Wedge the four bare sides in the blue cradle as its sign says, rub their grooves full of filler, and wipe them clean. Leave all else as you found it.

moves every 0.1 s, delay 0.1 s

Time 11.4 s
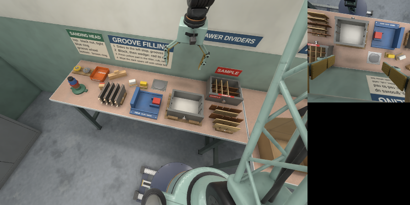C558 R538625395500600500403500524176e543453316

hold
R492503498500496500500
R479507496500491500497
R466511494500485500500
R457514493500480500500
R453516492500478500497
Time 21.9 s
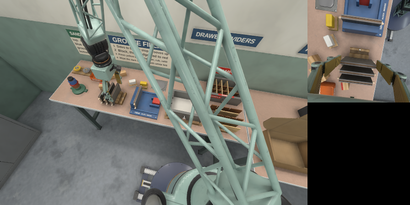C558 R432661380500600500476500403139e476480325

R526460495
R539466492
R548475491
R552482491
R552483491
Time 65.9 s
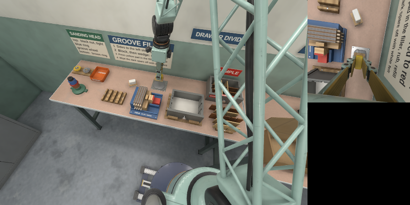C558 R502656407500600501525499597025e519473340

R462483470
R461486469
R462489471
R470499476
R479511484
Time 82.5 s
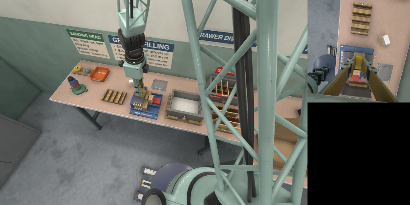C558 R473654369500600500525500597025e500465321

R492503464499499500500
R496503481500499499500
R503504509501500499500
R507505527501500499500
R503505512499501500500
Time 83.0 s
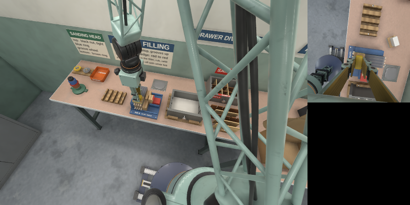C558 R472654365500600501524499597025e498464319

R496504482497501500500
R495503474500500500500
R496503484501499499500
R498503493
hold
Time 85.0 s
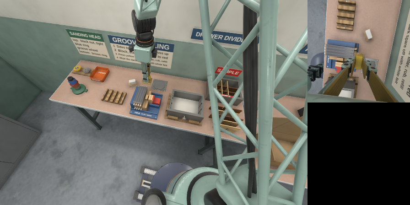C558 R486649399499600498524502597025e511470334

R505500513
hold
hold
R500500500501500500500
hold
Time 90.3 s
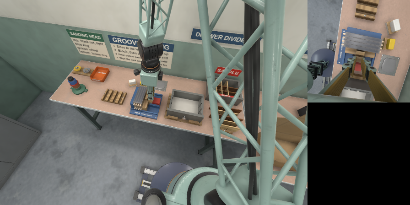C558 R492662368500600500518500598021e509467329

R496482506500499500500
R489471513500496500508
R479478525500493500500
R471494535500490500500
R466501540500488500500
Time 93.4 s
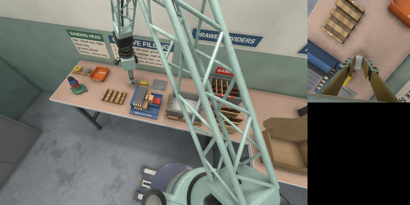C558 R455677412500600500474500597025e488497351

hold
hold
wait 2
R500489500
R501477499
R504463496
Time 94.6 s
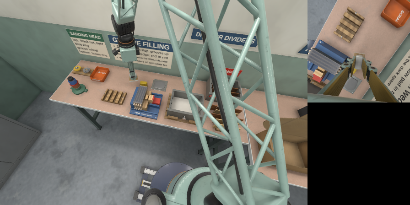C558 R462653405499600501488499599025e498476335

R532486466499522499500
R531489466498521499500
R523502474497515499500
R513515485497509499500
R506519494
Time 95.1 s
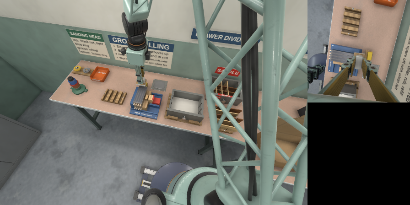C558 R476648390498600502521498598025e506467327

R502513498499501499500
R500509500
R499507497
R495505481499500500500
R492506468498500500500
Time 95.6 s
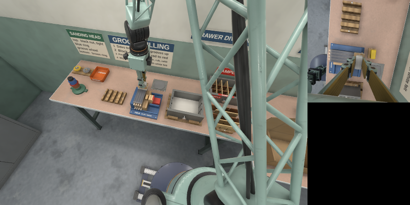C558 R477654387500600500524500597025e504469329

R497505486500500500500
R505504517502500499500
R507504524500500500500
R504505513499500500500
R499505495499500500500
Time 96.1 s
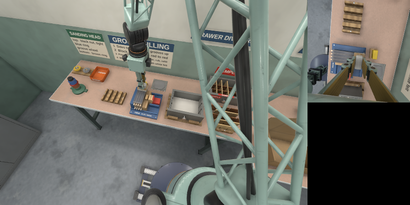C558 R477654387500600500524500597025e504470330

R495506480498500500500
R491506463
R489506454
R488505450
R489504453498500501500
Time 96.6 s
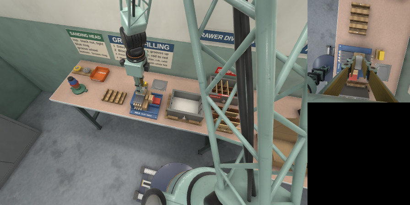C558 R473654372500600500524500597025e500465322

R492504464499500500500
R496504480500500500500
R502505509501500500500
R508506527501500500500
R503506512499500500500
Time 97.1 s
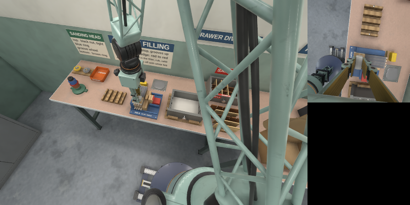C558 R471654363500600501524499597025e499464319

R496504483498500501500
R494504475500500500500
R497505486501500500500
R501505504501500500500
R506506519502500499500
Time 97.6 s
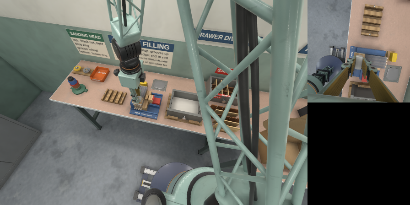C558 R470654359500600501524499597025e497463316

R509507535
R512506545
R513505549
R512504547502500500500
R509504536502500500500
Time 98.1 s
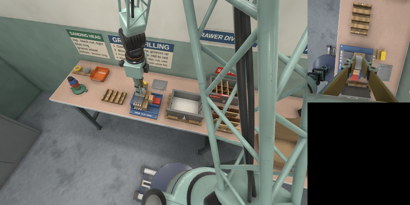C558 R476654380500600500524500597025e503468328

R506504522500500500500
R503504511
hold
hold
hold
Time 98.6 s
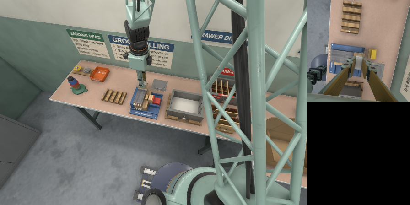C558 R478654388500600499524501597025e504470331

R495505481498500500500
R491506467498500499500
R496505485500500498500
R504504517501500498500
R507505525
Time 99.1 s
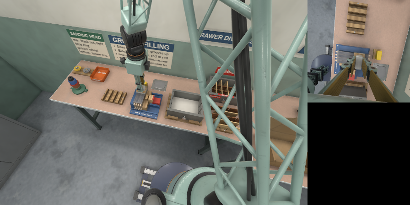C558 R476654381501600501524498597025e502468327

R504505513499500500500
R499505495499500499500
R495506480498500499500
R491507463
R490506453498500500500
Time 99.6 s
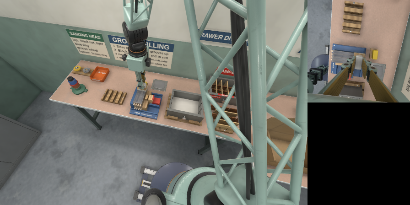C558 R476654382500600499524501597025e502468327

R489505450
R489504453498500501500
R492504464499500500500
R496504481500500500500
R503505509501500499500
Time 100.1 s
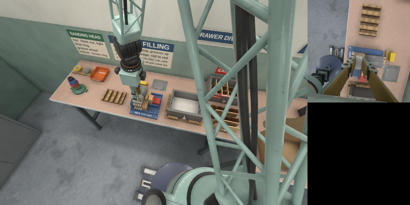C558 R470654360500600501525499597025e497463316

R507506527
R503506511499500500500
R496504482498500501500
R495504474500500500500
R498505488501500499500
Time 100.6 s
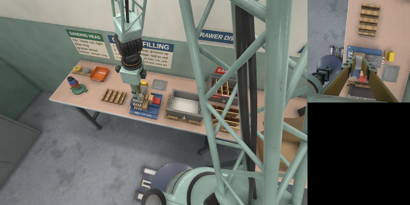C558 R471654362500600499525501597025e498464319

R503505513501500499500
R507506528501500499500
R504505512499500500500
R497504482498500500500
R494504474500500500500
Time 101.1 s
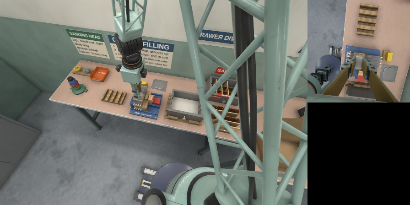C558 R471654364500600499525501597025e498464318

R497504486501500500500
R502505505501500499500
R505506519501500499500
R509507536501500499500
R511506545
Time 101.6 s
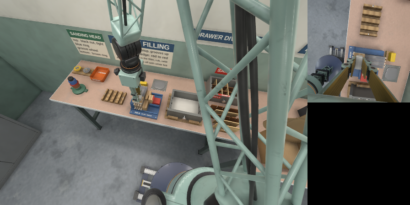C558 R471654364500600501524499597025e499465320

R512505548
R512504546
R510504536501500499500
R506504521500500499500
R500505499499500499500
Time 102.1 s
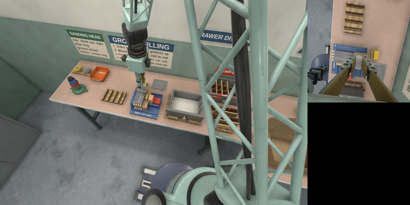C558 R477654386500600499524501597025e504470330

R495506480498500499500
R491507463
R489506454498500500500
R489505451
R490504453498500500500
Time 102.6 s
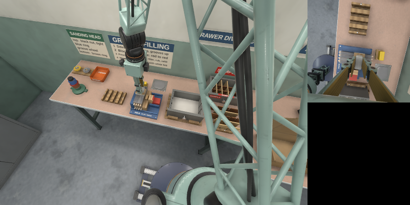C558 R473654371500600500524500597025e499465321

R493504464499500500500
R497504480500500500500
R503505509501500500500
R507506527501500499500
R503505512499500500500
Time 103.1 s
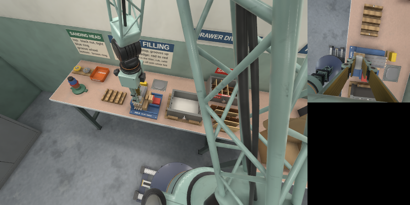C558 R471654363501600501524499597025e498464319

R496504483498500501500
R494504474500500500500
R496504484500500500500
R499504493499500500500
hold
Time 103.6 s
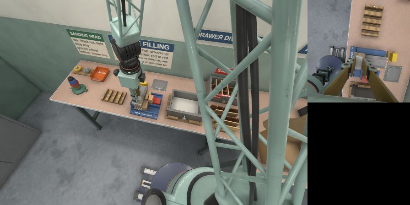C558 R470654358500600500524500597025e497463316

hold
R500504498
R501504501500500500500
R505505518501500498500
R508506531502500497500
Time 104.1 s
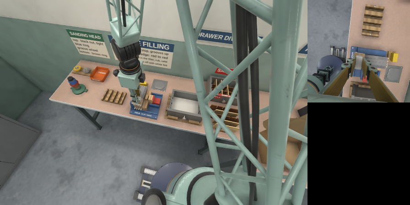C558 R470654358500600500524500597025e497463316

R503505512500500499500
R497504482498500500500
R495504474500500500500
R497504486501500499500
R501505505501500498500
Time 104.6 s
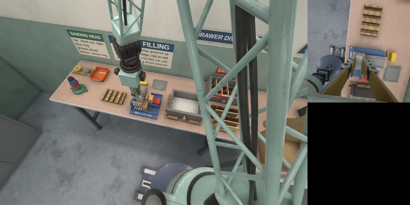C558 R470654359501600501524499597025e497463316

R504506520501500498500
R509507536
R512507545
R513505548
R513504546502500498500
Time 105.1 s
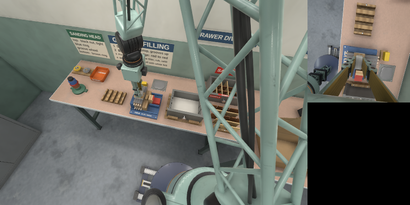C558 R474654374501600500524500597025e501467325

R510504535501500499500
R505504518500500500500
R498505490499500500500
R493506473
R497505488501500499500
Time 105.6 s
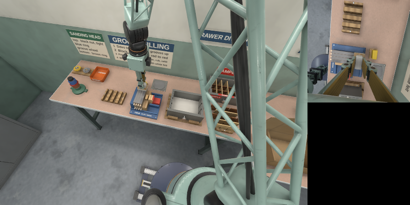C558 R476654383500600499524501597025e502468327

R505504517502500498500
R507504524499500499500
R503505511498500500500
R497505486499500500500
R493506470499500499500
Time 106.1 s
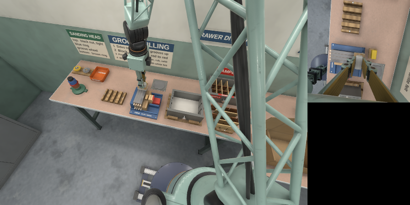C558 R477654387500600499524501597025e504470330

R497505487501500498500
R505504517501500498500
R506505524
R503505513499500500500
R499505495499500500500
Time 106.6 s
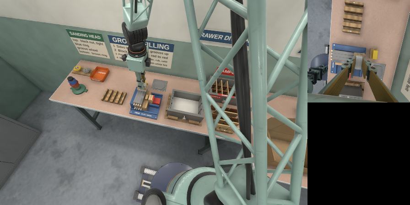C558 R477654387501600499524501597025e504470330

R496506480498501499500
R491506463
R489506453498500500500
R489505450
R490504453
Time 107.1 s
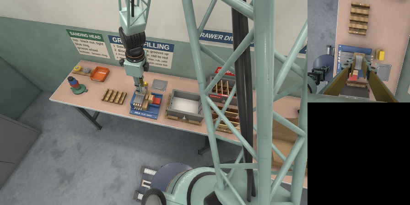C558 R473654371500600500525500597025e499465321

R492504464499499500500
R495504479500499499500
R500505500500500498500
R505506519501501498500
R509507536501500498500
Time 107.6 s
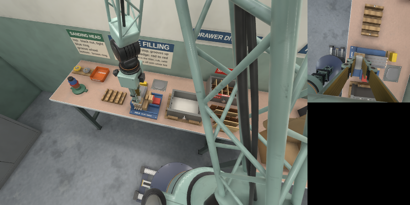C558 R470654360501600501524499597025e497463317

R511506546
R513505548
R513504546502501499500
R510504535501501499500
R506504518500500499500
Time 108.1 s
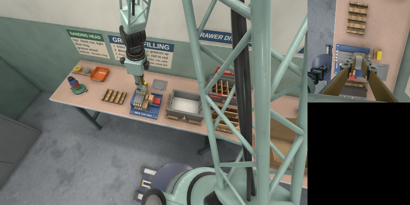C558 R476654384501600500525500597025e503470329

R498505490499500500500
R493506472
R497505487501500499500
R504504517501500498500
R507504525
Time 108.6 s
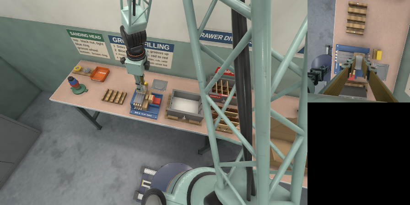C558 R476654382501600501524498597025e503469328

R504504515499500499500
R502504505
R500504502
R500504501500500499500
hold
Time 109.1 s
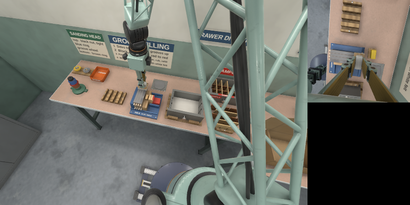C558 R477654388501600500524500597025e504470331

hold
R498505490499501501500
R495506477498500502500
R492506462
R489506453498500501500
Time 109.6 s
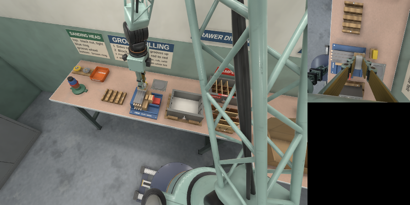C558 R476654383500600499524501597025e503469329

R488505451
R489504453498500501500
R492504464499500501500
R496504480500500500500
R503505509501500500500
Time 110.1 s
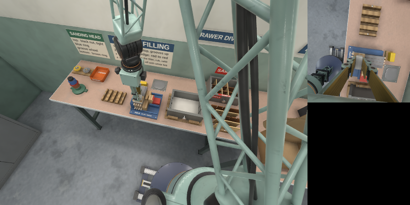C558 R471654361500600501524500597025e498463317

R507506527501500500500
R503505512499500501500
R495504483498500501500
R494504475
R498504487501500500500
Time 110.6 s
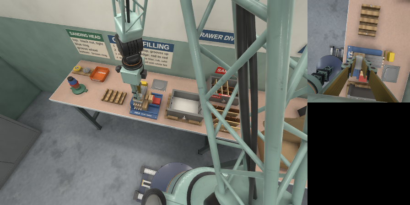C558 R471654362499600499524501597025e498464319

R504505512501500500500
R508506528501500500500
R503505512499500501500
R496504483499501501500
R494504475
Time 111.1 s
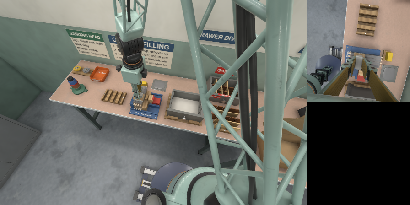C558 R471654364499600499524501597025e498464318

R497504485501500500500
R502505504501500500500
R505506520502500500500
R509506536
R511506546
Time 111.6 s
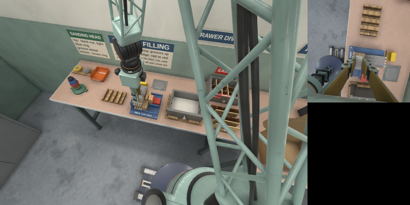C558 R471654362500600501525499597025e498463318

R512505549502500500500
R512504547502500500500
R509504535501500500500
R505504521500500500500
R500505500500500500500
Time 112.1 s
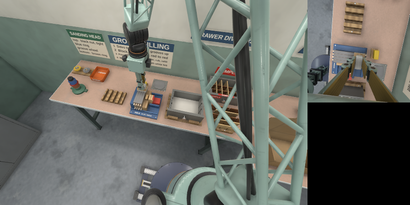C558 R477654385499600499525501597025e504469329

R496506480499500501500
R492506463
R489506454
R488505451
R489504453
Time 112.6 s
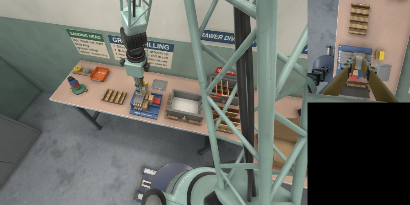C558 R473654371499600500525500597025e500465321

R492504464499500500500
R496504480500500500500
R503505509501500500500
R507506527501500500500
R503505512499500501500
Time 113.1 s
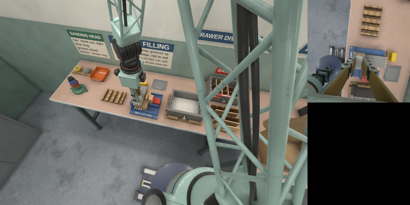C558 R471654363500600501525499597025e499464319

R496504483498500501500
R494504475
R496504483501499500500
hold
R500504497
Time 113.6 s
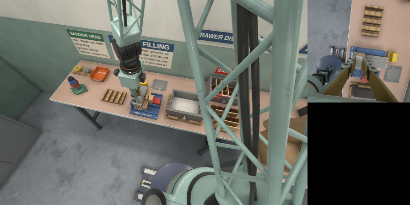C558 R470654358500600501524499597025e497463316

hold
hold
R503505510501501498500
R505506523502501497500
R508506537
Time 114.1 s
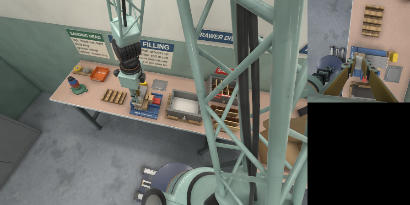C558 R471654361500600501524499597025e498464318

R512506546
R513505548
R513504546502500499500
R510504535501500499500
R506504520500500499500
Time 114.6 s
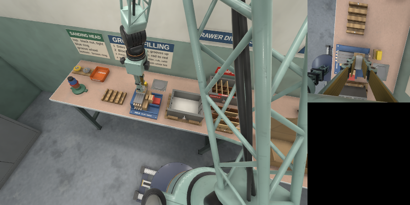C558 R476654382500600500525500597025e503468328

R500505500499500499500
R495506481498500499500
R491507463
R489506453
R489505451
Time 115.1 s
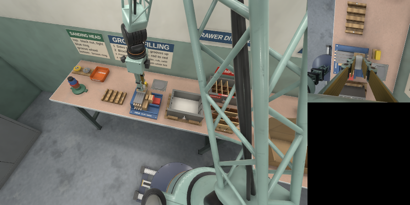C558 R475654379500600499525501597025e502468327

R490504453
R492504463499500499500
R495504479500500499500
R500505501500500499500
R505506519501500498500
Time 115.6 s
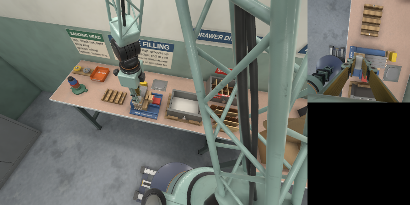C558 R470654359501600501525499597025e497463317

R509507535
R512506545
R513505548502500499500
R513504546502500499500
R510504536501500499500
